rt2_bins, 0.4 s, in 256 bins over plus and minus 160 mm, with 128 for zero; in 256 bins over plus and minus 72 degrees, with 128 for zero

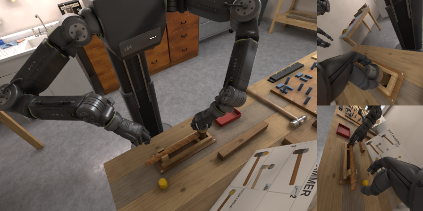R 383 -211 201, 0 1 -100, 70 71 1, 44, tips 13 11 104, 20 67 105, 5 67 105, -8 34 55, -18 33 50. L 429 59 98, 0 1 -100, 56 83 1, 40, tips 11 -12 104, 21 -65 105, 5 -64 105, -8 -36 47, -18 -35 43. Base. Camera 738 -272 688, -65 31 -70, 55 82 -15

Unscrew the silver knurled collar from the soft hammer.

0 128 129 128 128 128 128 117 128 128 128 128 128 128 128 128 128 128 128 128 128 128 128 128 128 128 128 128 203 177 128 129 129 128 128 128 128 127 128 128 128 128 128 128 128 128 128 128
